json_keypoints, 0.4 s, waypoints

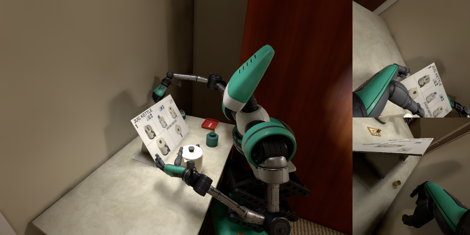R 615 -444 173, 33 -14 -93, 39 92 -1, 35, tips 15 12 124, 15 81 126, 6 44 74, -10 40 66, -21 40 59. L 504 140 173, 16 -98 13, -96 -12 27, 96, tips 15 12 123, 21 -106 124, 4 -106 125, -13 -107 122, -28 -104 102. Base. Camera 452 804 705, 2 -89 -46, -100 -1 -2
{"right": {"points": [575.4, -426.7, 285.4, 604.2, -469.1, 173.5, 625.4, -418.6, 173.2], "thumb": [15.2, 12.4, 124.4], "index": [15.3, 80.8, 125.6], "middle": [6.5, 43.5, 74.2], "ring": [-10.3, 40.5, 65.9], "little": [-21.3, 39.5, 59.2]}, "left": {"points": [485.3, 257.7, 157.7, 448.6, 133.5, 188.9, 559.5, 147.0, 157.9], "thumb": [15.1, 12.0, 123.1], "index": [21.1, -105.6, 124.2], "middle": [4.0, -106.2, 125.3], "ring": [-12.6, -106.9, 121.5], "little": [-28.1, -104.4, 102.2]}, "base": [0.0, 0.0, 0.000]}

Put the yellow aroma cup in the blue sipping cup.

{"right": {"points": [610.4, -331.0, 183.9, 666.6, -353.1, 76.6, 661.2, -298.4, 76.6], "thumb": [15.3, 12.2, 124.4], "index": [15.4, 81.7, 125.6], "middle": [6.5, 44.3, 73.5], "ring": [-10.4, 40.1, 65.5], "little": [-21.7, 39.6, 58.7]}, "left": {"points": [485.3, 257.9, 157.5, 448.6, 133.7, 188.8, 559.5, 147.2, 157.9]}, "base": [0.0, -0.2, 0.000]}
